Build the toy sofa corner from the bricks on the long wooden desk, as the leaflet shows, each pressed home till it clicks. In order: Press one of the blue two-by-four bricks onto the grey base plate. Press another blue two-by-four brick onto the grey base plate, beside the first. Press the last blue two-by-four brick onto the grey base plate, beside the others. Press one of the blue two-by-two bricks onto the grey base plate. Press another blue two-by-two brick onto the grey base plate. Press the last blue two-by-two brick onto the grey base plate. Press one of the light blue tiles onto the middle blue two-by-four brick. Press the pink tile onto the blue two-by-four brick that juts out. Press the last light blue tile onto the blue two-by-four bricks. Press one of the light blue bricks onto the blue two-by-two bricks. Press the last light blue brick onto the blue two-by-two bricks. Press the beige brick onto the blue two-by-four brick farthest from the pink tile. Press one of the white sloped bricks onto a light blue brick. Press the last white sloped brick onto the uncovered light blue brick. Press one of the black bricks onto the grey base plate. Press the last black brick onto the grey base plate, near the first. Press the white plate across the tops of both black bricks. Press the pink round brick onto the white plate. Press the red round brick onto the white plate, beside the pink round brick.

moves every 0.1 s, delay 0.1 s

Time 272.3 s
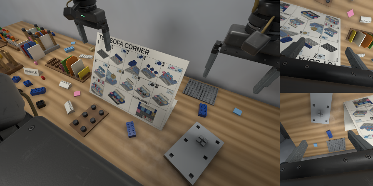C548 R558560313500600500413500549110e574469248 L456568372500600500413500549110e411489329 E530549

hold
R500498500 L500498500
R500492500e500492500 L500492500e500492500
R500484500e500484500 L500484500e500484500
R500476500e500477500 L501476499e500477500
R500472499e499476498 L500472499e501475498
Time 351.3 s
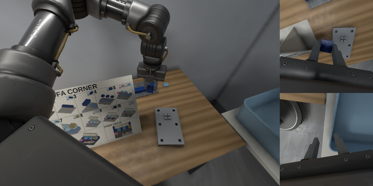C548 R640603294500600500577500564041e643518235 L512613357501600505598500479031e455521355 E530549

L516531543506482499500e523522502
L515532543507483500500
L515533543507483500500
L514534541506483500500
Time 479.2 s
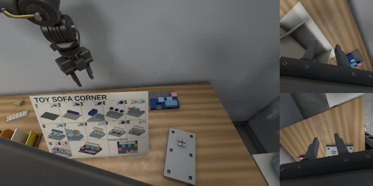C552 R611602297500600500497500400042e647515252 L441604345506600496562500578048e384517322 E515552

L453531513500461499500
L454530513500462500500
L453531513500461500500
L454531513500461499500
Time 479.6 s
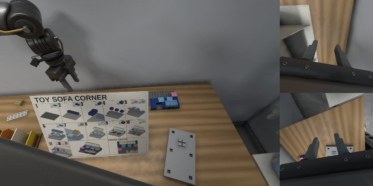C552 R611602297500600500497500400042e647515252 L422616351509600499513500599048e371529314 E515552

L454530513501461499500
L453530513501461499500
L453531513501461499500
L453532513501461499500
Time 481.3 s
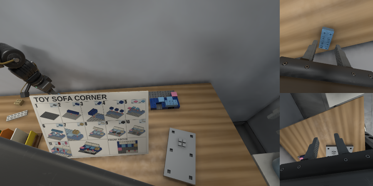C552 R611601297500600500497500400042e647515252 L379650362506599511410500544048e360550304 E515552

L500515498500500500460
L500509499500500500460
L501503500500500500460
L501500500500500500469
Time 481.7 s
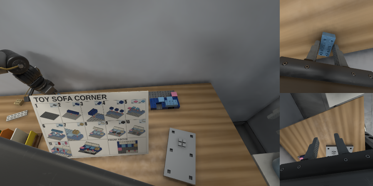C552 R611601297500600500497500400042e647515252 L379656361505599511410500544031e361552305 E515552

L500498500
L500489500
L504478500500501500500
L522469500500504500500
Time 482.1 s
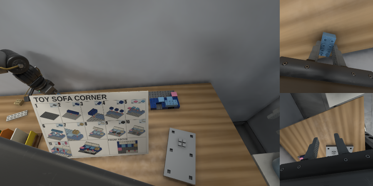C552 R611601297500600500497500400042e647515251 L379655361505599511410500544031e360552304 E515552

L541467501500508500500
L558473502500512500500e513487518
L565481502499514500500e520487527
L569487501499514500500
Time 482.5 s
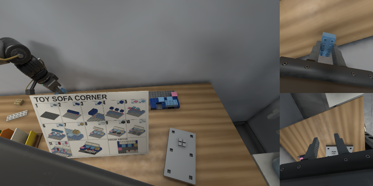C552 R611601297500600500497500400042e647515252 L393644362506599511415500552031e362548306 E515552

L569491500499514500500
L568492498500514500500
L569493498500514500500e537494534
L569494498500514499500e543494534
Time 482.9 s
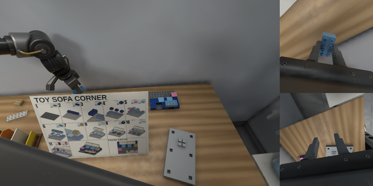C552 R611602297500600500497500400042e647515252 L421640362508599509427500568031e373545320 E515552

L570496497500514499500e546494533
L569498495500514500500e549496531
L569499494500514500500e553498529
L568499493500514500500e556499526
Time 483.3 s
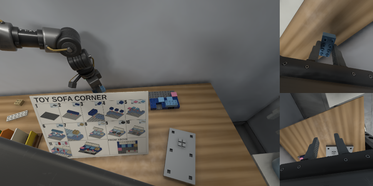C552 R611602297500600500497500400042e647515252 L449638361509599507441500581031e392543333 E515552

L569499492500514499500e558499522
L569500490500514499500
L568501488500514500500
L569498488500514500500
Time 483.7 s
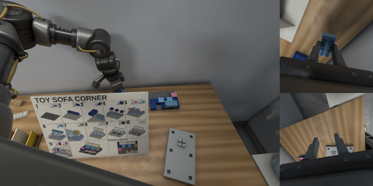C552 R611602297500600500497500400042e647515252 L476638358511599505458500591031e415543343 E515552

L567499487500514500500
L567500486500514499500e562500502
L566502486500514500500
L560505488500513500500
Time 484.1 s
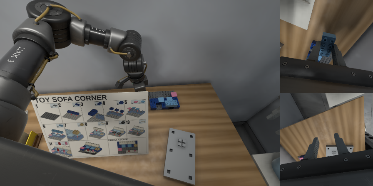C552 R611602297500600500497500400042e647515252 L504638353511599502477500597031e440544346 E515552

L550508489501511500500
L532512493501507499500
L516515496
L503511500
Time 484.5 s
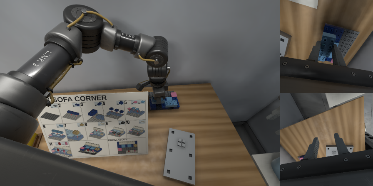C552 R611603297500600500497500400042e647515252 L524641348511599501492500600031e460547344 E515552

hold
L499500501500500500500
hold
hold
